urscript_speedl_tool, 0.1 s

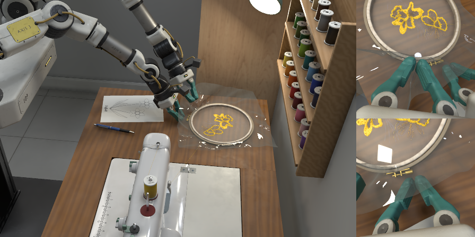R 35 897 1092, 53 84 -15, -26 0 -96, 0. L 78 866 1156, 51 71 -49, -69 0 -72, 1. Camera 917, 2 64 77, 100 -3 0

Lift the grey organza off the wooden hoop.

speedl(in_tool([0.000, 0.000, 0.000, 0.00, 0.00, 0.00]), a=5) # right
rq_move(255) # right
speedl(in_tool([0.022, -0.019, -0.001, -0.04, 0.00, 0.02]), a=5) # left
rq_move(108) # left
